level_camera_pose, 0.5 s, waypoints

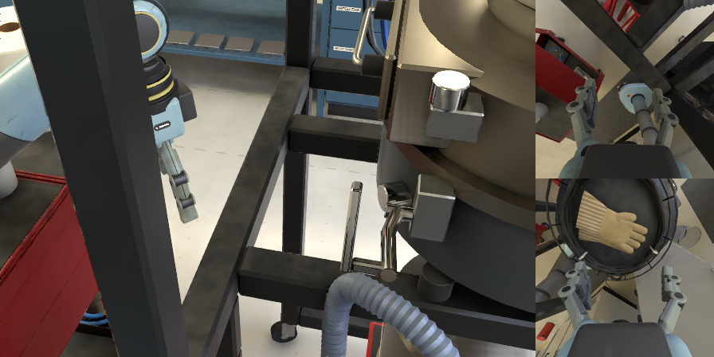R 89 362 -278, 0 100 0, 52 0 -85, 104. L -120 490 548, 9 100 -2, 48 -6 -88, 85. Camera 617, 0 65 76, 100 1 0
R522590180500600500552500415104 L470623387509600498548494412085

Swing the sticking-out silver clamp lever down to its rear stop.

L488618377554583483515471405070
